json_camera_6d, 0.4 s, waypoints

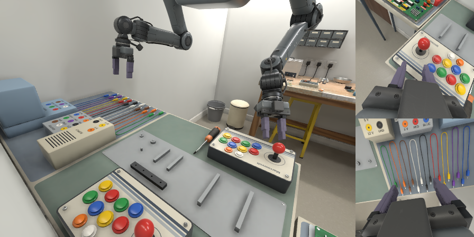R -270 -218 790, -14 93 35, -80 -31 51, 94. L 338 60 570, -11 96 -26, -99 -9 9, 43. Base. Camera 400, 4 -88 -48
{"right": {"position": [-0.270, -0.218, 0.790], "rotation": [-0.586, 0.207, -0.783, -0.798, -0.314, 0.514], "gripper": 0.094}, "left": {"position": [0.338, 0.060, 0.570], "rotation": [-0.059, -0.271, -0.961, -0.992, -0.088, 0.086], "gripper": 0.043}, "base": [0.000, 0.000, 0.000]}

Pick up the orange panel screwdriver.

{"right": {"position": [-0.270, -0.218, 0.789], "rotation": [-0.586, 0.207, -0.783, -0.798, -0.314, 0.514], "gripper": 0.094}, "left": {"position": [0.218, -0.003, 0.632], "rotation": [-0.385, -0.071, -0.920, -0.886, -0.250, 0.390], "gripper": 0.043}, "base": [0.000, 0.000, 0.000]}
